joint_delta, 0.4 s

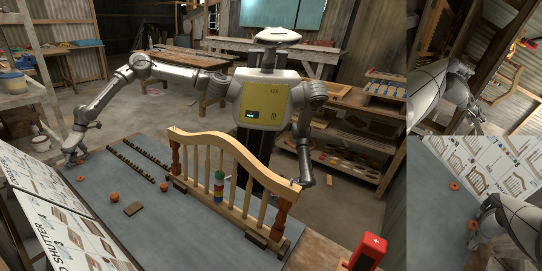R joints 81 100 -121 73 137 -25 -23, 472 -813 773, -5 2 -100, 97 -25 -5, 23, tips 15 24 122, 17 78 123, 6 47 80, -10 43 72. L joints -40 10 -5 101 143 -62 18, 259 138 634, 32 -56 77, -84 22 50, 104, tips 9 10 133, 25 -112 135, 6 -113 135, -11 -113 131. Torso joints 570. Base. Camera 1168 -89 1395, -85 -17 -49, -20 98 2

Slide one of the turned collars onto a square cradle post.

R499499500499500498500490t502507500i501493501m500500500r500500500 L500500500501500500500500 B500500500
